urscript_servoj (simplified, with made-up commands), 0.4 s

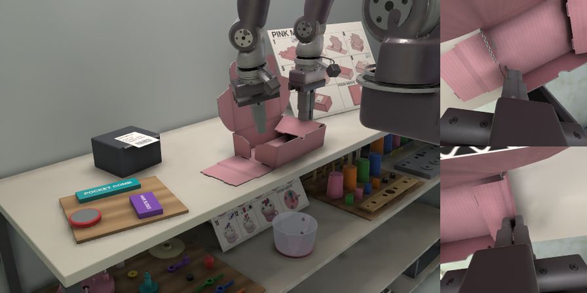R joints -16 52 -1 111 0 18 14, 433 -85 74, 0 0 -100, 2 -100 0, 8. L joints -5 28 35 99 40 20 -64, 416 107 92, 3 -23 -97, -52 -84 18, 0. Torso joints 798. Base. Camera -221 797 404, 70 -62 -36, -67 -74 -3
right: servoj([-0.2709, 0.9022, -0.0152, 1.9353, -0.0007, 0.3189, 0.2495])
right: rq_move(235)
left: servoj([-0.0886, 0.4833, 0.6066, 1.7227, 0.7036, 0.3574, -1.1193])
left: rq_move(255)
set_torso([0.798])
set_base([0.000, 0.000, 0.0000])

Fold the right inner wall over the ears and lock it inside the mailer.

right: servoj([-0.2694, 0.9213, -0.0095, 1.9257, -0.0071, 0.3070, 0.2550])
right: rq_move(231)
left: servoj([-0.1041, 0.5652, 0.5321, 1.6966, 0.8508, 0.4433, -0.7413])
set_base([0.000, 0.000, 0.0001])
